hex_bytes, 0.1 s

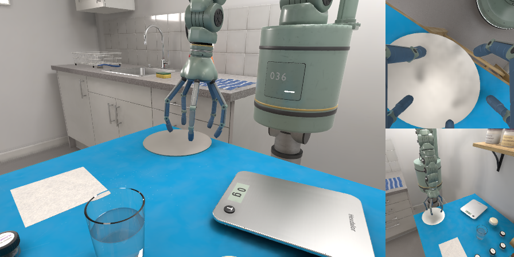R 6 229 648, -8 100 -2, 47 2 -88, 120, tips 0 -66 192, 63 -20 192, 39 54 192, -39 54 192, -63 -20 192. Camera 265, 0 33 94, 100 0 0

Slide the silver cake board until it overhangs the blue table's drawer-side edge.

80780D84B800800800572800800800800800800800800800800800800800800800
